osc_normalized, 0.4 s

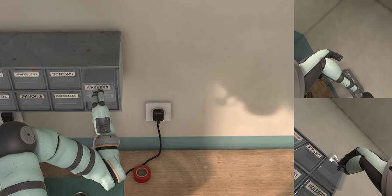R 367 -647 1370, 77 -64 -8, 6 -5 100, 0, tips 13 35 104, 18 44 105, 5 44 105. L 268 102 1578, 10 -98 16, -99 -10 3, 81, tips 13 10 103, 18 -89 104, 3 -89 105. Camera -377 -83 2245, 51 -51 -69, -71 -70 -1

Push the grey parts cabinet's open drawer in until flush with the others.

[0.207, -0.210, -0.004, 0.000, 0.000, 0.000, 1.00, 0.000, 0.000, 0.000, 0.000, 0.000, 0.000, 0.000, 0.000, 0.000, 0.004, -0.004, 0.000, 0.000, 0.000, 0.000, -1.00, 0.000, 0.000, 0.000, 0.000, 0.000, 0.000, 0.000, 0.000, 0.000]
